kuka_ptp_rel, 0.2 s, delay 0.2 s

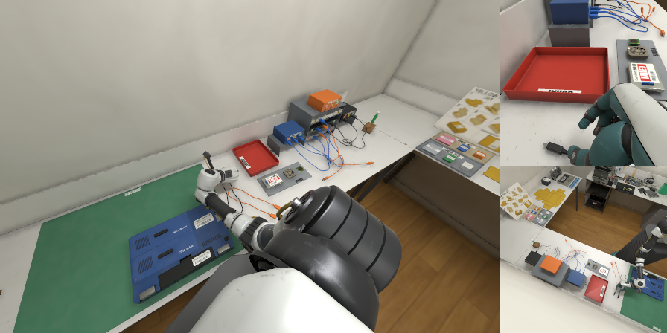R joints 17 5 67 -47 -78 142, 494 -424 73, 53 -33 -78, -52 -85 0, 13, tips 15 27 124, 15 66 125, 6 43 75, -10 40 66, -21 39 60. Torso joints 447. Base. Head -50 48. Camera 42 -64 748, 43 -51 -75, -77 -64 0

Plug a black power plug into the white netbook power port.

PTP_REL {A1 0.21, A2 0.01, A3 -1.05, A4 -0.15, A5 0.57, A6 0.65}
GRIP(13.1)
